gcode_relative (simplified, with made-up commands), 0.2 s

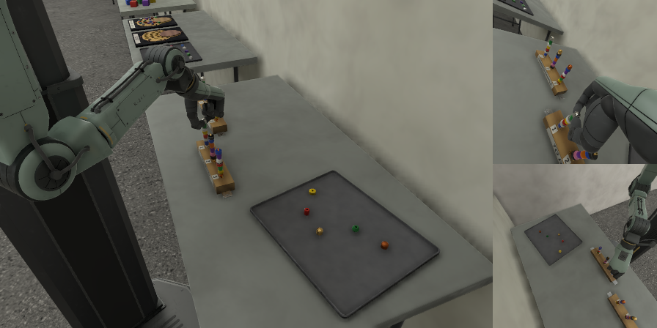R -59 410 102, -1 0 -100, -19 98 1, 1, tips 19 41 128, 25 67 130, 8 54 76, -13 52 68. Base. Camera 635 -65 594, -59 53 -61, 69 73 -3

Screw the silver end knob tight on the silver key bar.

G91 G1 X0.9 Y-0.6 Z0.0 A0.0 B-0.1 C-12.0 S0.0
M100 (thumb) 0.3 1.0 -0.4
